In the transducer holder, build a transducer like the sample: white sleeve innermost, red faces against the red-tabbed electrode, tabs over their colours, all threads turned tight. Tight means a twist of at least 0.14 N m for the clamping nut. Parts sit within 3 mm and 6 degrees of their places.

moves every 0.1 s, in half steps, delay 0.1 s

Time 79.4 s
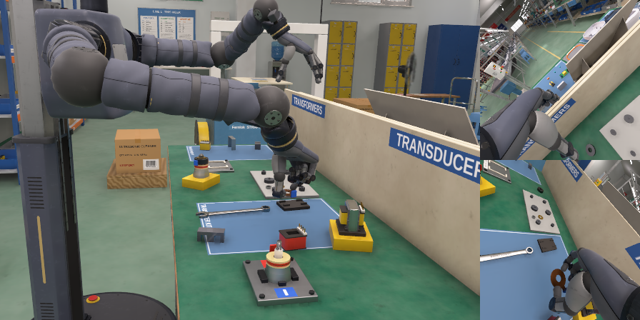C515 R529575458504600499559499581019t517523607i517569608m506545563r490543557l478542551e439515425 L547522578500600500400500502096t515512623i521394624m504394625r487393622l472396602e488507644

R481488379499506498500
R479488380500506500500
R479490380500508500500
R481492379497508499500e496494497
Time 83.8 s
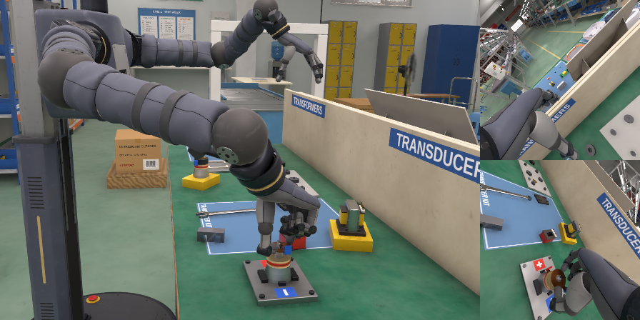C515 R521579407506600495567500574019t516523607i517570608m506545566r490542559l479541553e436516424 L547522578500600500400500502096t515512623i521394624m504394625r487393622l472396602e488507644

R496502502505504502500
R498504501
R500508500
R500510500
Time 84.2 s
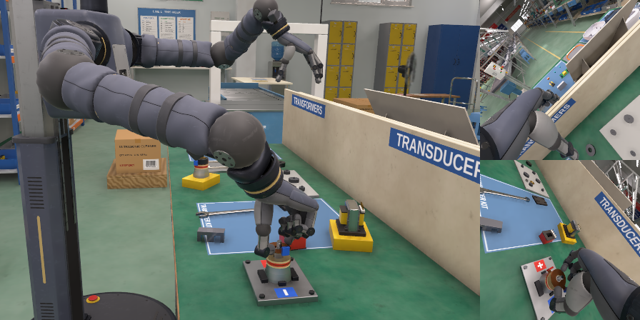C515 R521580408505600498569498572019t516523607i517570608m506545566r490542559l479541553e436516425 L547522578500600500400500502096t515512623i521394624m504394625r487393622l472396602e488507644

R500510500
R500508500
R500510500
R500510500
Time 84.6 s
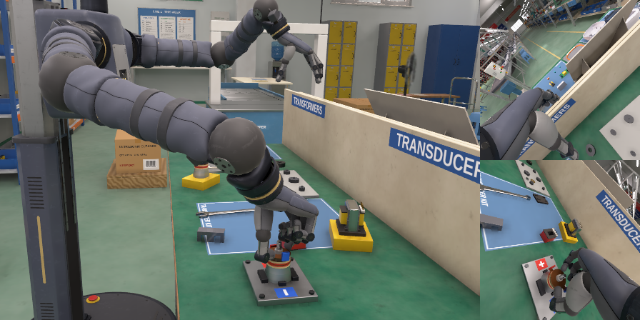C515 R521582407505600498569498572019t516523607i517570608m506545566r490542559l479541553e437517425 L547522578500600500400500502096t515512623i521394624m504394625r487393622l472396602e488507644

R500508500
hold
R500500500
hold
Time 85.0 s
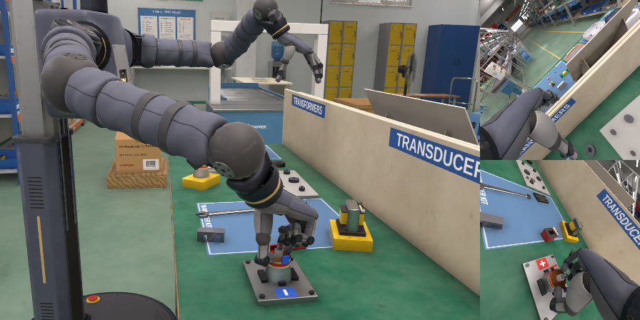C515 R521583407506600498569498572019t516523606i517570608m506545566r490542559l479541553e437518425 L547522578500600500400500502096t515512623i521394624m504394625r487393622l472396602e488507644

hold
Rt501502499m500499501r500500501l500500501
hold
hold
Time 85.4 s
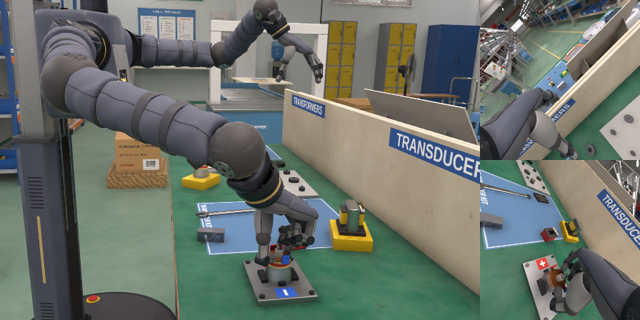C515 R521583407505600498569498572019t516523607i517570608m506544567r490542559l478541553e437518425 L547522578500600500400500502096t515512623i521394624m504394625r487393622l472396602e488507644

hold
Rt500501500i500496499
Ri500499500
Rt500499500i500501500
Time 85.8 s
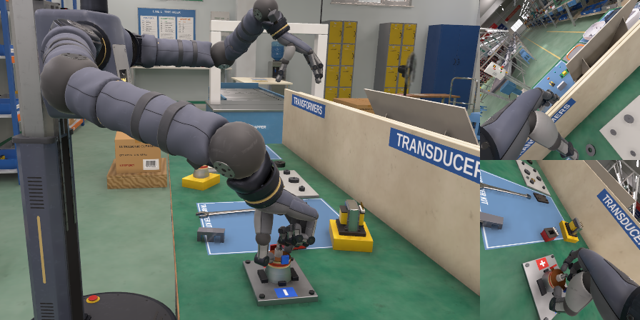C515 R521583407505600498569498572019t516523607i517570608m506544567r490542560l478541554e437518425 L547522578500600500400500502096t515512623i521394624m504394625r487393622l472396602e488507644

Rt500497500i500503500
Rt500495500i500504500
Rt498495501i500506500m500500501r500500501
Rt499497500i499505499m500500504r500500502l500499502
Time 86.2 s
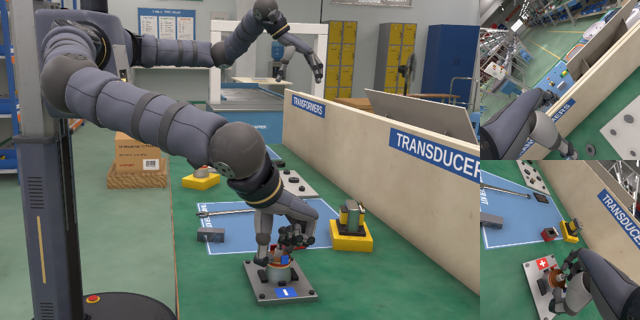C515 R521583407505600498569498572024t516519607i517573608m506544567r490542560l478541554e437518425 L547522578500600500400500502096t515512623i521394624m504394625r487393622l472396602e488507644

Rm500500505l501498503
Rm500500505r500500502
Rt501500500r500500502l501499503
Rm500500502r500500502l500500502
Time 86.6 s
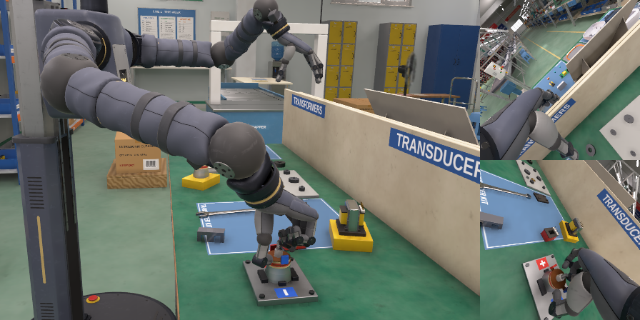C515 R521583407505600498569498572028t515517607i516577607m506543573r490542562l479539557e437518425 L547522578500600500400500502096t515512623i521394624m504394625r487393622l472396602e488507644

R498498501r500500502
R498492501l500500501
R500480500r500499501l500500501
R503464510r500499501
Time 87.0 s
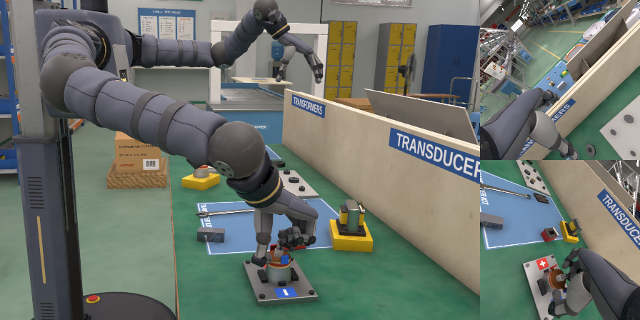C515 R521582407505600498569498572028t516517607i516577607m506543574r490542564l479539559e437517425 L547522578500600500400500502096t515512623i521394624m504394625r487393622l472396602e488507644

R503452537500502500500
R504452565r500499501
R508474599500502500500
R511496622
